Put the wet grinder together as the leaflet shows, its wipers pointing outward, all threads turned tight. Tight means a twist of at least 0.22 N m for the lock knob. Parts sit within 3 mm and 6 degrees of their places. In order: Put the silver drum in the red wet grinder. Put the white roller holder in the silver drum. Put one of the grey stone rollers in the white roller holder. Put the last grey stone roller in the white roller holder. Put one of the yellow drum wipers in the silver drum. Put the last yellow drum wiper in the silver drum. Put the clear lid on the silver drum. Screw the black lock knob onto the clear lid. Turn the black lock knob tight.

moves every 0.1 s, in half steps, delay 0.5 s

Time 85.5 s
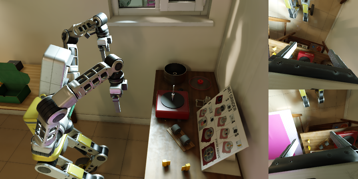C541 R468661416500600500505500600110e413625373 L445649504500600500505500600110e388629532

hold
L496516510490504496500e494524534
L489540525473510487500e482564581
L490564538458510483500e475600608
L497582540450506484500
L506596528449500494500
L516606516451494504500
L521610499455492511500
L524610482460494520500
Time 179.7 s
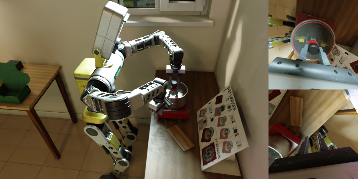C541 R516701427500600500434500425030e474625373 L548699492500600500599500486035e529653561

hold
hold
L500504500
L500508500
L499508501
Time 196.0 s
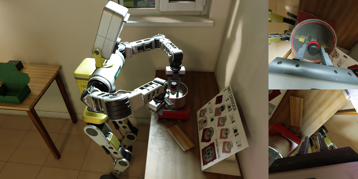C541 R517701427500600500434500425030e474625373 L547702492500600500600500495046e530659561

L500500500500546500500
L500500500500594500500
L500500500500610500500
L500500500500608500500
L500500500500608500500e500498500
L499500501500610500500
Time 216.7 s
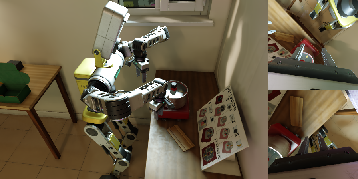C541 R517701427500600500434500425030e474625373 L495674476500600500455500589060e530635537

hold
hold
hold
hold
hold
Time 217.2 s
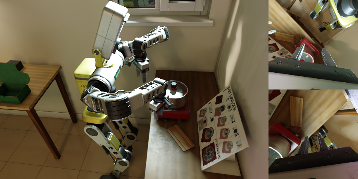C541 R517701427500600500434500425030e474625373 L495674476500600500455500589060e530635537

done
